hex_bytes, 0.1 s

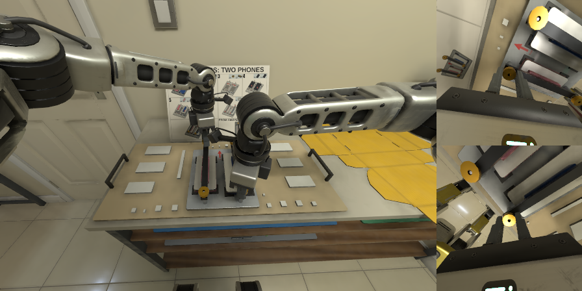R 63 328 205, 0 100 0, 35 0 94, 26. L -45 327 399, 0 100 1, 24 1 -97, 27. Base. Camera 1231, 0 66 75, 100 0 0

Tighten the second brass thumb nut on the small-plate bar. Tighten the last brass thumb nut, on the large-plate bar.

7F67FB8018037FEAC6CE38008048037E87FFACFCCF800800800
